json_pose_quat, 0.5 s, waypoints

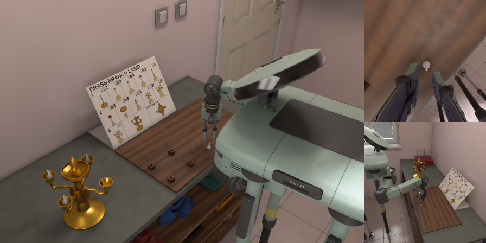R 478 -270 910, 0 1 -100, -87 -48 -1, 22. Base. Camera -133 840 1903, 45 -67 -59, -82 -57 2
{"arm": {"position": [0.478, -0.270, 0.910], "rotation": [0.005, -0.861, 0.508, 0.001], "gripper": 0.022}, "base": [0.000, 0.000, 0.000]}

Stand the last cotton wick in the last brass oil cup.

{"arm": {"position": [0.478, -0.274, 0.864], "rotation": [0.003, -0.861, 0.508, 0.000]}}
